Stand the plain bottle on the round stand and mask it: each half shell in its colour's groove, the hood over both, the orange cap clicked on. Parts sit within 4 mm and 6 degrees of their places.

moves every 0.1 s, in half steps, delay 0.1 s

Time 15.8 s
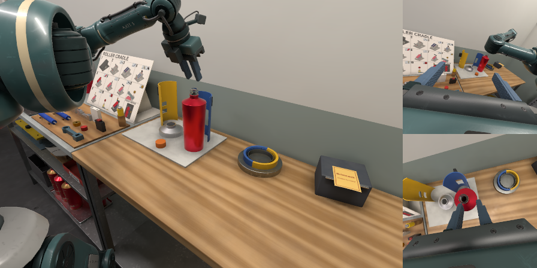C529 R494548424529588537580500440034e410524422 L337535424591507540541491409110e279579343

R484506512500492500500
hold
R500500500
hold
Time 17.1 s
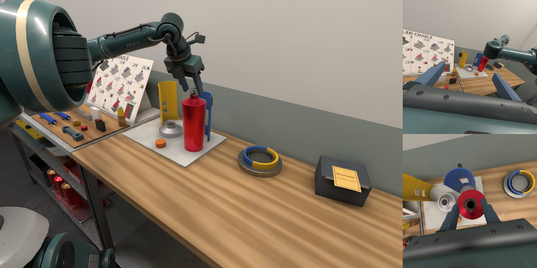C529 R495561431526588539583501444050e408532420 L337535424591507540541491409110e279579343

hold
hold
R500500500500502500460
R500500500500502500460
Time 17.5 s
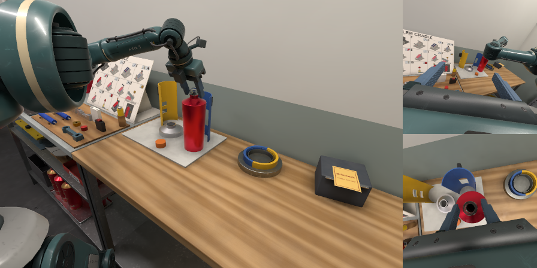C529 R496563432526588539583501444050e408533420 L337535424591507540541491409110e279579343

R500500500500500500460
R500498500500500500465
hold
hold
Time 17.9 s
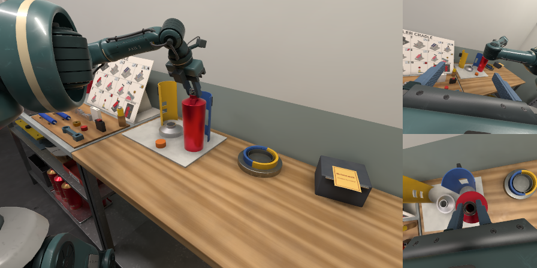C529 R496563432526588539582501443029e408533420 L337535424591507540541491409110e279579343

hold
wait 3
R498498500
hold
hold
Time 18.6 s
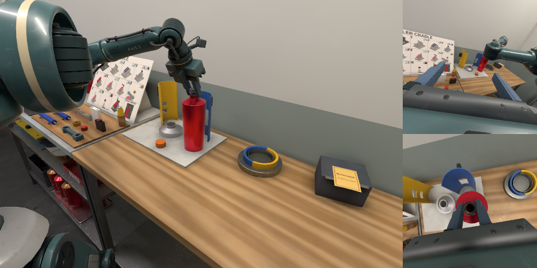C529 R496563432526588539582500443029e408533420 L337535424591507540541491409110e279579343

hold
R500478500
R500458498500500500500
R502436491502502500500
R506426480502506498500
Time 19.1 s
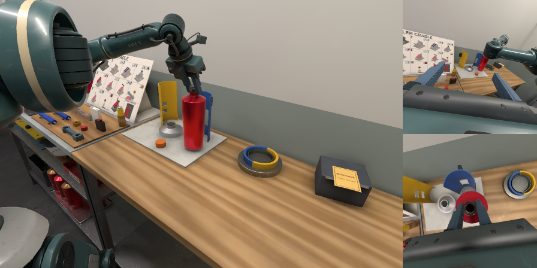C529 R496559432526589538582501443028e409531421 L337535424591507540541491409110e279579343

R513432466502514498500
R522448452500520500500
R541466442502524500500
R556478437502528498500
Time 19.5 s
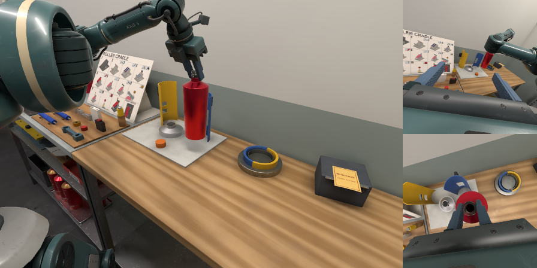C529 R498546425529589535577500436028e412523423 L337535424591507540541491409110e279579343

R573492441500528498500
R583502449500528500500
R590510460500528500500
R585514467500528500500
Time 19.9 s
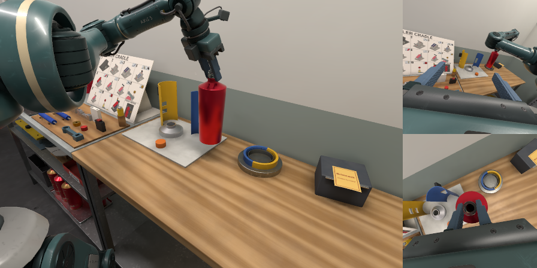C529 R513545413536589529562500421029e427520427 L337535424591507540541491409110e279579343

R567510479500524500500e559514506
R547504490502518498500e539512502
R524500497
hold
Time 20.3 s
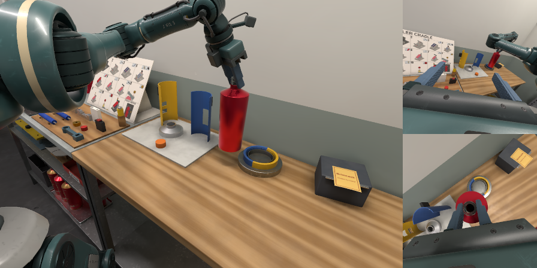C529 R528547407541589522547501412028e440521428 L337535424591507540541491409110e279579343

hold
R498496500
R502496502
R519500502
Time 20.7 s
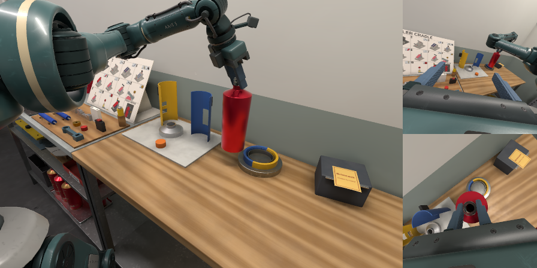C529 R529548407541588522546500411028e441521427 L337535424591507540541491409110e279579343

R540502504
R564506504
R581510507
R582510509
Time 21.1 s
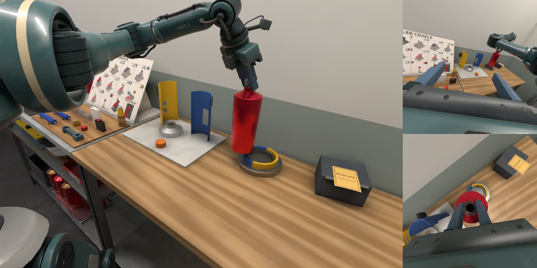C529 R539549408541588522547500411028e448521427 L337535424591507540541491409110e279579343

R571510507
R550518503
R529528502
R510530500
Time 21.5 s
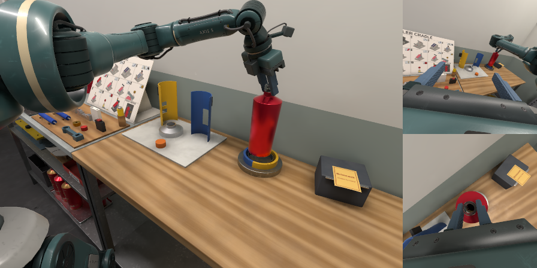C529 R553554409541588522546501411028e460521425 L337535424591507540541491409110e279579343

R500526500
R498522498
R498518498
R498512500
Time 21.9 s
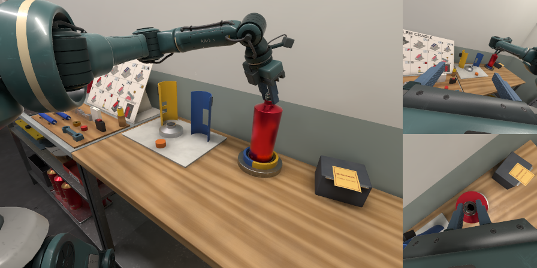C529 R554560409541588522546500411029e461523424 L337535424591507540541491409110e279579343

hold
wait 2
R500504502500500502522
hold
hold
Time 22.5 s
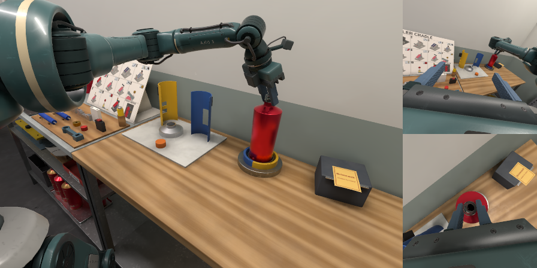C529 R554560409542588522546500411028e461524424 L337535423591507540541491409110e279579343

hold
hold
hold
hold
hold
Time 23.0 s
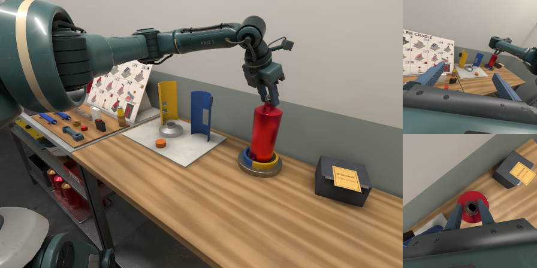C529 R554561410541588522547500411041e461524424 L337535424591507540541491409110e279579342

hold
hold
R495490497
R488474492500500498500
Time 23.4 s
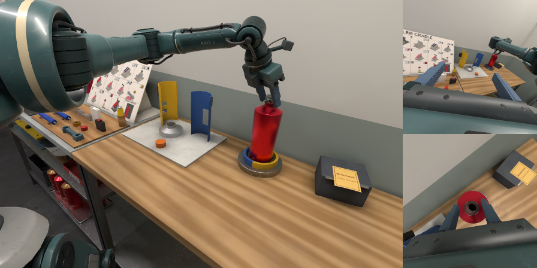C529 R554561410541589522547500411051e461524424 L337535424591507540541491409110e279579343

R479456490500496498500
R473442488500492500500
R471446490498486502500
R476462495497478503500
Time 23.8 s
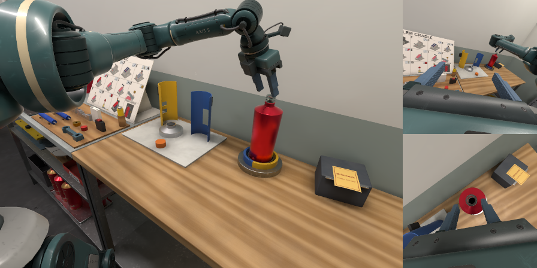C529 R549551407541588523550500413051e459520425 L337535424591507540541491409110e279579343

R484480500497476503500
R490490500498480502500
R494494501500486502500
hold
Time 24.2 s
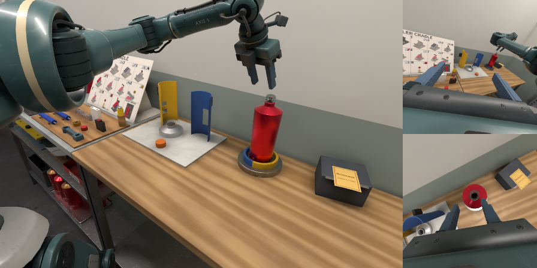C529 R546547407536589527562499421051e460516425 L337535424591507540541491409110e279579343

R498500500
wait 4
R502502500
hold
hold
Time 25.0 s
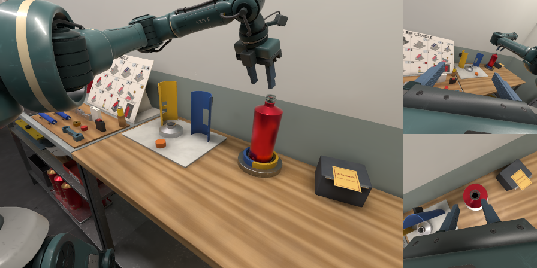C529 R545546407535589529564500423051e460516424 L337535424591507540541491409110e279579343

hold
R494496501498492500500
R490494502497482503497
R488492503497474503500
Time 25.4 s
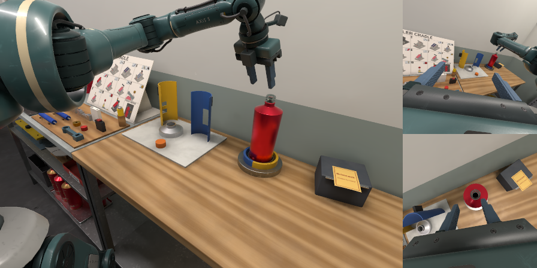C529 R545546407533590529567499426051e460516424 L337535424591507540541491409110e279579343

R486492503497466505500e513474493
R485492505497462505500e510460492
R483492506497462503500e505460493
R483494506495462503500e504458491
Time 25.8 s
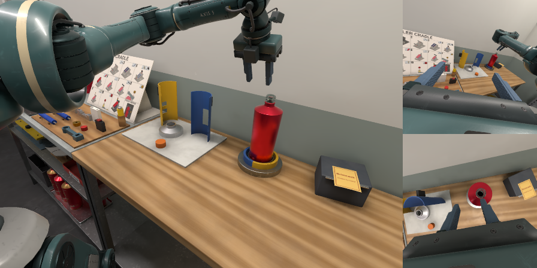C529 R542545408524591533581500442048e462511423 L337535424591507540541491409110e279579343

R485496505495462503500e502454489
R487496505494462501500e504466491
R487496505494460501500e504464489
R487498505494460501500e505462487
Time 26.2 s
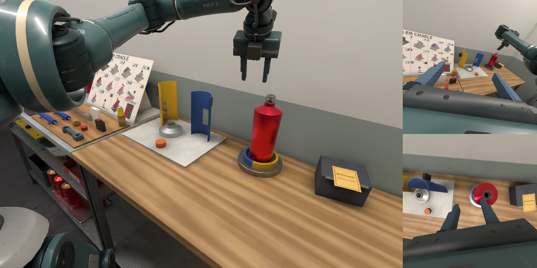C529 R538544409511593535596500470048e463502421 L337535423591507540541491409110e279579343

R486498503496462501500e504472489
R486498503494464501500e502470489
R487500505494462501500e502472489
R487500507494462499500e502480491
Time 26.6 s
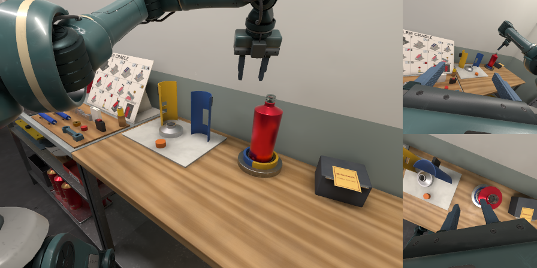C529 R536543410500594533600500499048e464495419 L337535424591507540541491409110e279579343

R487500505494462499500e502496498
R487500505496462499500
R489502505496462499500e501486494
R489502505494462499500e497474488
